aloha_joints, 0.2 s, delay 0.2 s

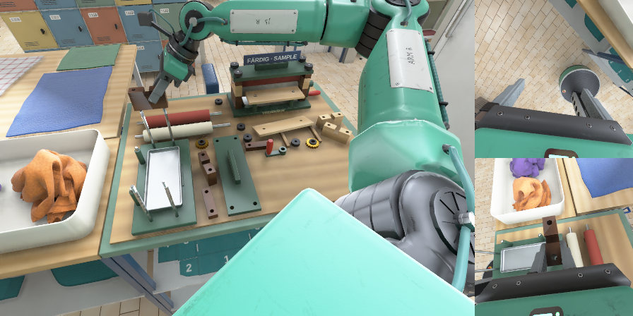R joints 114 62 -111 104 -64 51 -24, 632 -260 210, 34 54 -77, 85 -53 0, 23. L joints -5 115 20 111 118 -94 28, 442 454 300, 0 0 -100, 0 -100 0, 110. Torso joints 628. Base. Head -44 47. Camera 112 -55 534, 49 -47 -73, -69 -72 0
[-0.084, 2.006, 0.352, 1.941, 2.068, -1.634, 0.484, 1.00, 1.987, 1.082, -1.929, 1.812, -1.122, 0.882, -0.421, 0.21, 0.628, 0.000, 0.000, 0.000, -0.761, 0.823]

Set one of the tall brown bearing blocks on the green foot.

[-0.085, 2.005, 0.351, 1.942, 2.066, -1.633, 0.484, 1.00, 1.972, 1.083, -1.935, 1.820, -1.144, 0.863, -0.418, 0.00, 0.630, 0.000, 0.000, 0.000, -0.760, 0.823]
